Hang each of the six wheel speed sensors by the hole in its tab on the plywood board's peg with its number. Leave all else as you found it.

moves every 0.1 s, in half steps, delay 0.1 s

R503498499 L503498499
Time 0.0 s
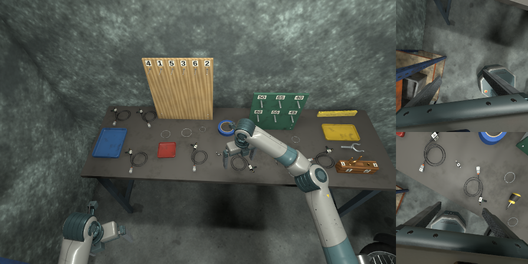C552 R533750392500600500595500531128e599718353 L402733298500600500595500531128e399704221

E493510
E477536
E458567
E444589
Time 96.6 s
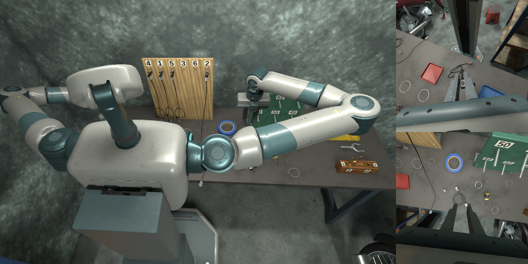C552 R544710422500600500600500493030e606633364 L387742431533583455416503445014e299655417

L514346524523426516500e458424440
L511348523520426518500e474424456
L509348523519426521500
L507346520517424523500
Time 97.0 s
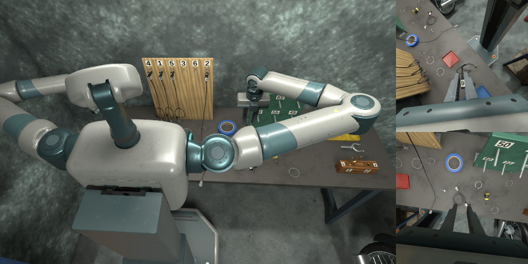C552 R544710422500600500600500493030e606633364 L389714435538591487450508414014e289641404

L506346518514424526500
L508350518510422525500e551390542
L516368519506418526500e574376558
L529388518502414525500e594370567
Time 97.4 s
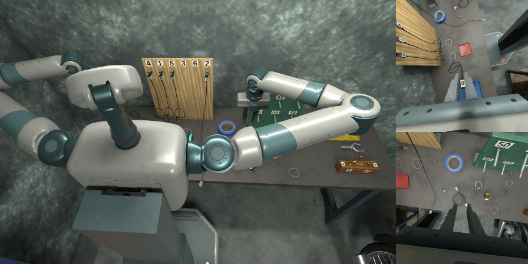C552 R544710422500600500600500493030e606633364 L390686439524596512494513401014e293624406

L543416519498410522500e616376573
L555440518497408518500e627388569
L563466518497408514500e632406565
L570482516498408510500e635422561
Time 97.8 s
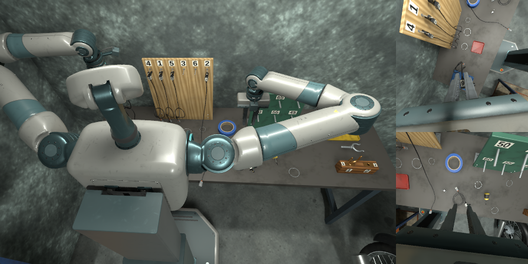C552 R544710422500600500600500493030e606633364 L397670443501598518545516412014e312602418

L577498515496408507500e636438557
L583508515497408503500e636454551
L587514516497408503500e631468546
L589516516498408501500e626478538
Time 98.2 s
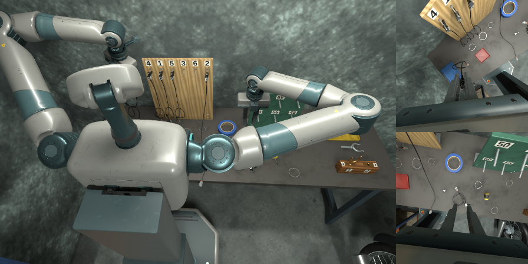C552 R544710422500600500600500493030e606633364 L411668447486598512585518450014e337589429

L589516514496410501500
L589518514496410499500
L589518514496408499500
L591518515496408499500e600504521
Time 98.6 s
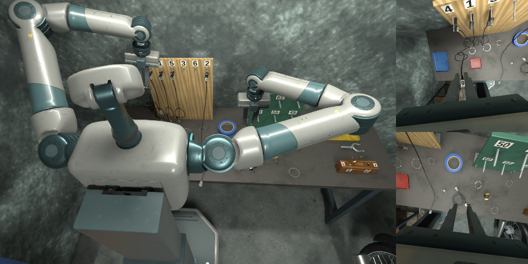C552 R544710422500600500600500493030e606633364 L428672450481598499598519504014e359586435

L594518514496408499500e595508518
L595516514497408497500e587510514
L597516516497408495500e577516513
L596516518497410495500e572516510
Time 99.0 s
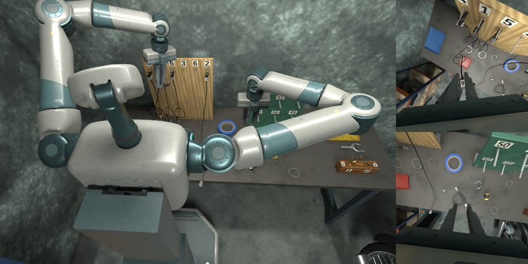C552 R544710422500600500600500493030e606633364 L448675454486598484575521563014e380587439

L595520524498412493500e567520511
L591524531498416493500e562522509
L578528541498428493500
L564530549499442496500
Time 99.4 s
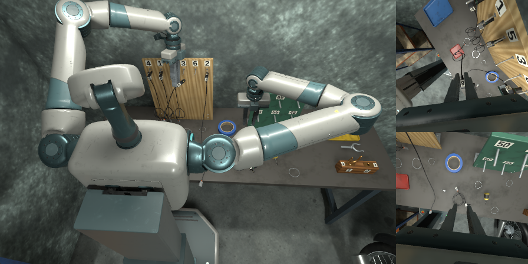C552 R544710422500600500600500493030e606633364 L463679458498598478537521590014e389589441

L543534556501460496500
L530536561501474496500
L515532555
L505528547502494499500e516556525
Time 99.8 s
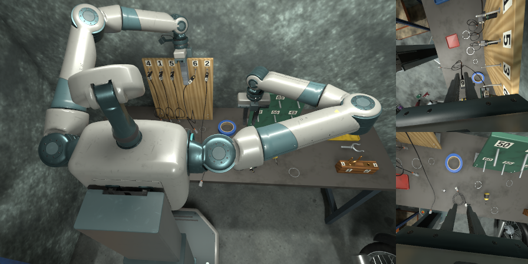C552 R544710422500600500600500493030e606633364 L473685468506597478510521597014e396596444

L501516529e508542518
hold
hold
hold
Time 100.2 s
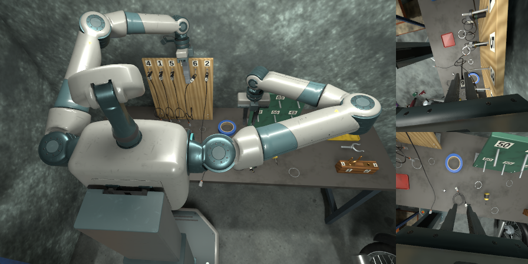C552 R544710422500600500600500493030e606633364 L474689475507597479507521598014e397603447

L497498497
hold
L494498499
hold
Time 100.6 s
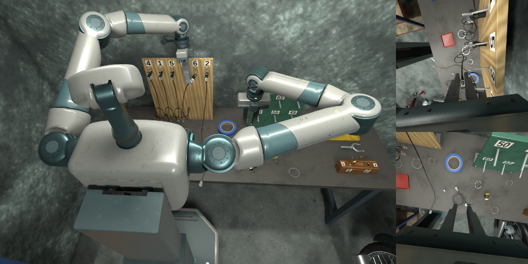C552 R544710422500600500600500493030e606633364 L474689475507598479507520598014e397603447

L495498497
hold
hold
L497498497
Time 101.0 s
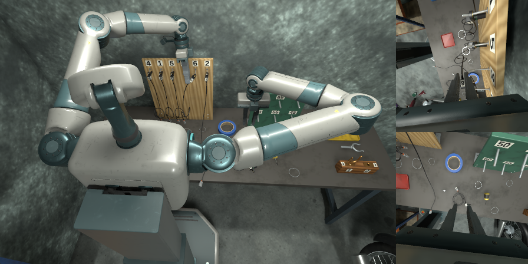C552 R544710422500600500600500493030e606633364 L474689475507598479507520598014e397603447

hold
hold
hold
hold
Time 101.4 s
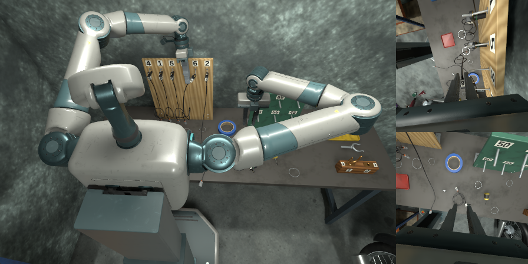C552 R544710422500600500600500493030e606633364 L474689475507598479507520598014e397603447

L496500499
L497500503
L496502507
L496502509
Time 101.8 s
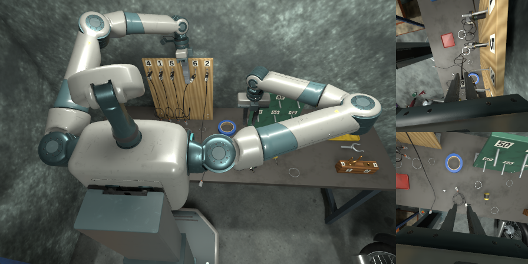C552 R544710422500600500600500493030e606633364 L474689475507598479507520598014e397603447

L496504509500500500500
L498502510
L498502510
L499502510
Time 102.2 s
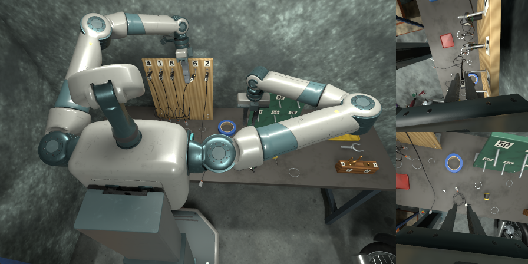C552 R544710422500600500600500493030e606633364 L473690478507597479507521598014e398605448

L498502508
L499502506502500499500
L498504508505500495500
L499504510510498492500
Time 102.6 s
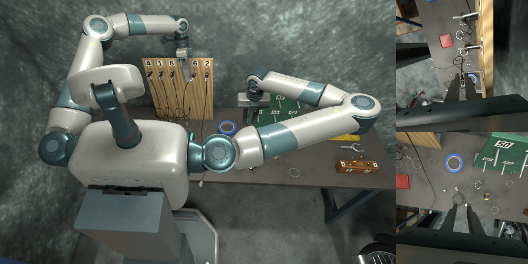C552 R544710422500600500600500493030e606633364 L474691480507598479507520598014e398606448

L501506511513498489500
L501504511515498489500
L501506511516500487500
L502504515520500487500
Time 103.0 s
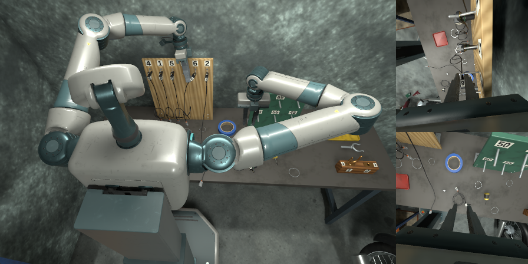C552 R544710422500600500600500493030e606633364 L474692482513598486507513599014e394605448

L503504513520500485500
L502500509518500486500e479482495
L499500504e488490497
Le498498500
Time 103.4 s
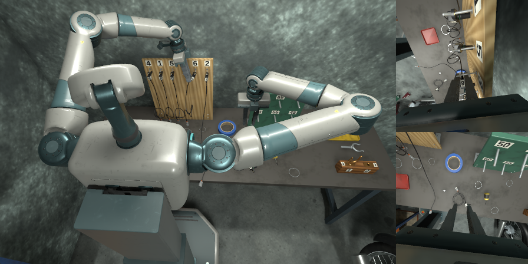C552 R544710422500600500600500493030e606633364 L475694485521598499508499600014e388601447

L498498500
hold
hold
hold
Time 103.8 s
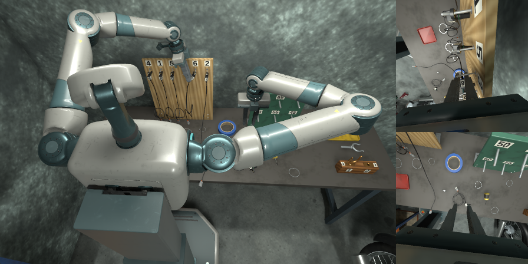C552 R544710422500600500600500493030e606633364 L475694485522598499508499600014e388601447

hold
hold
L497496495
hold
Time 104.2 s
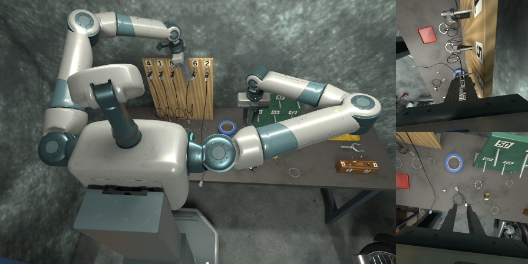C552 R544710422500600500600500493030e606633364 L475694485522598499508499600014e388601447

hold
hold
hold
hold
